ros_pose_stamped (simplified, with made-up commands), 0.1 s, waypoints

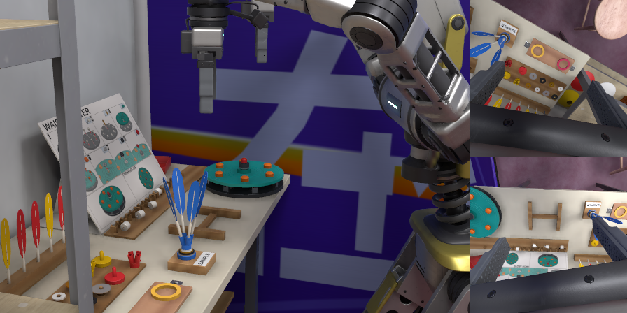R 378 -132 433, 0 0 -100, 0 100 0, 110. L 477 207 395, 0 0 -100, 0 100 0, 110. Base. Camera 425 1201 582, 1 -96 -28, -100 -1 1
right_pose: {position: {x: 0.3780, y: -0.1320, z: 0.4328}, orientation: {x: 0.000, y: 1.000, z: 0.000, w: 0.002}}
right_gripper: {position: 0.1100}
left_pose: {position: {x: 0.4771, y: 0.2066, z: 0.3946}, orientation: {x: 0.000, y: 1.000, z: -0.001, w: 0.002}}
left_gripper: {position: 0.1100}
base: {forward: 0.0000, left: 0.0000, turn_left: 0.000}

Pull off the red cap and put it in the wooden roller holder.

right_pose: {position: {x: 0.3813, y: -0.1318, z: 0.4314}, orientation: {x: 0.000, y: 1.000, z: 0.000, w: 0.000}}
left_pose: {position: {x: 0.4804, y: 0.2068, z: 0.3928}, orientation: {x: 0.000, y: 1.000, z: -0.001, w: 0.000}}
base: {forward: 0.0705, left: 0.0000, turn_left: 0.000}
